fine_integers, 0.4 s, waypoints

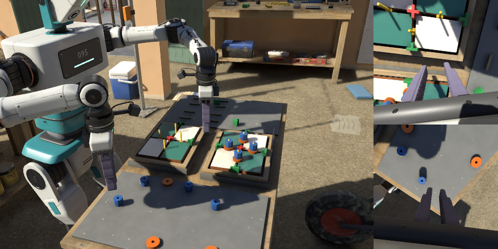R 478 -321 127, 0 0 -100, 60 -80 0, 18. L 555 127 80, -1 0 -100, -40 92 0, 41. Camera 969 -827 659, -40 78 -48, 90 44 -4
47756,-32121,12655,-29808,-9916,56,1801,55499,12744,7984,6364,-30708,-57,4075

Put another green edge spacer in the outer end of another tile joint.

47742,-32142,12620,-29814,-9916,64,1801,60396,25638,8101,13528,-28337,-28,4075
